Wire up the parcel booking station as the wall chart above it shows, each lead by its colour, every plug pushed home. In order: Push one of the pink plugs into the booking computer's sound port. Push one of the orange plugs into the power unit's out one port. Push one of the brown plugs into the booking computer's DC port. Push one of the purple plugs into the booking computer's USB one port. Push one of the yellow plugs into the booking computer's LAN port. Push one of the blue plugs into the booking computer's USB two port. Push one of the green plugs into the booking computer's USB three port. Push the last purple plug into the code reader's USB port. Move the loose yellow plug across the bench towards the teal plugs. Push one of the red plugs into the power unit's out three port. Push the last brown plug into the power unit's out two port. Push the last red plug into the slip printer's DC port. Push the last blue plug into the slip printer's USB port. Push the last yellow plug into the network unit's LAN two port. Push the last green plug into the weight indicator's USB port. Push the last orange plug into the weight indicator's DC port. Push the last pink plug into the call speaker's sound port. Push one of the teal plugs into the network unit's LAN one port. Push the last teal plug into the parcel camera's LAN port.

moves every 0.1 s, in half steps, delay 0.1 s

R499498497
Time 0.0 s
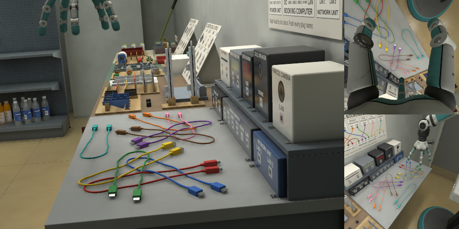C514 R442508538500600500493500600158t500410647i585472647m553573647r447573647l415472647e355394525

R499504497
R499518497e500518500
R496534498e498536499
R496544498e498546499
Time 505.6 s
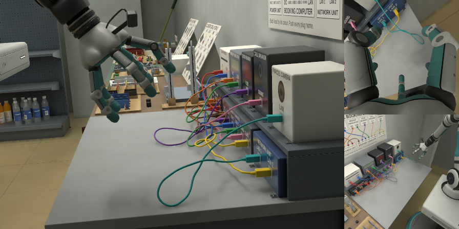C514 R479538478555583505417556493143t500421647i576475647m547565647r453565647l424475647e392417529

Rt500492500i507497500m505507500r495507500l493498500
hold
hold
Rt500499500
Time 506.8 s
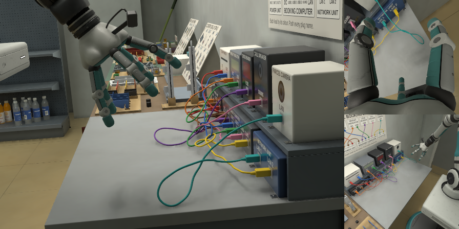C514 R479538478555583505417556493158t500410647i585472647m553573647r447573647l415472647e392417529

done
